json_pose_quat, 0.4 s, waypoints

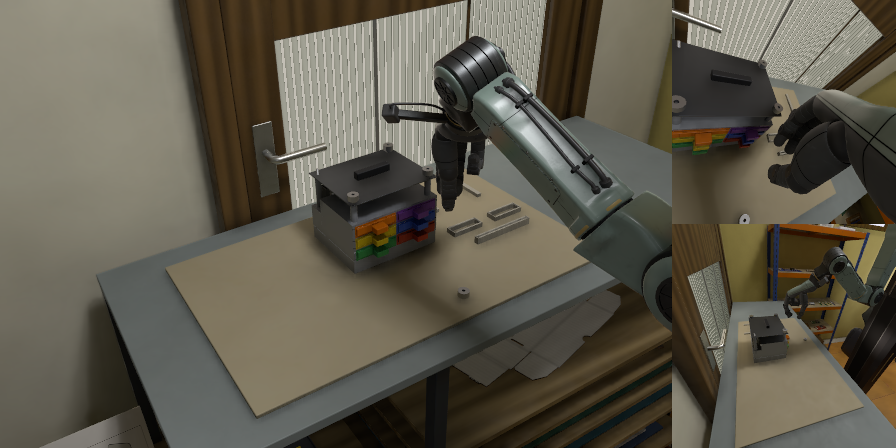R 502 95 157, 0 1 -100, 88 -47 -1, 27, tips 20 33 149, 31 79 150, 8 79 150, -13 48 80. Base. Camera -287 491 654, 82 -22 -53, -29 -95 -6
{"arm": {"position": [0.502, 0.095, 0.157], "rotation": [0.005, -0.856, -0.516, 0.000], "gripper": 0.027, "thumb": [0.020, 0.033, 0.149], "index": [0.031, 0.079, 0.150], "middle": [0.008, 0.079, 0.150], "ring": [-0.013, 0.048, 0.080]}, "base": [0.000, 0.000, 0.000]}

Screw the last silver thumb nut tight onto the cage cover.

{"arm": {"position": [0.426, 0.101, 0.040], "rotation": [-0.001, -0.890, -0.455, -0.001], "gripper": 0.026, "ring": [-0.014, 0.048, 0.079]}}
